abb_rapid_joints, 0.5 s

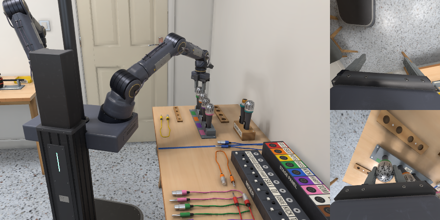R joints 23 55 -3 47 -17 70 -167, 593 -469 151, 0 0 -100, -54 -84 0, 45. L joints 24 3 -5 105 -19 63 -22, 337 427 288, 0 0 -100, 0 100 0, 110. Torso joints 536. Base. Camera -1109 -692 734, 89 23 -38, 25 -97 0
T_ROB_R: MoveAbsJ [22.9,55.1,-3.0,47.2,-16.8,70.1,-167.2], vmax, fine, tool0;
T_ROB_R: g_MoveTo 45.0;
T_ROB_L: MoveAbsJ [24.2,3.1,-5.0,105.0,-19.2,63.3,-21.8], vmax, fine, tool0;
T_ROB_L: g_MoveTo 110.0;
Set_torso [536.3];
Set_base [0.0,0.0,0.0];

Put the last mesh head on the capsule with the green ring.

T_ROB_R: MoveAbsJ [22.5,55.7,-4.4,46.9,-15.5,69.6,-158.9], vmax, fine, tool0;
T_ROB_R: g_MoveTo 33.4;
T_ROB_L: MoveAbsJ [24.2,3.1,-5.0,104.9,-19.2,63.3,-21.7], vmax, fine, tool0;
Set_base [0.2,0.1,0.0];
